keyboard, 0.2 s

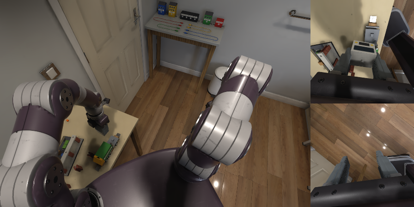R 315 725 399, 15 96 24, 39 17 -91, 64. L -281 713 311, -9 99 -14, 86 0 -52, 49. Base. Camera 883, 0 84 55, 100 0 0

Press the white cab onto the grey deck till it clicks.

L> d27 f29 w4 q5 j1 x10
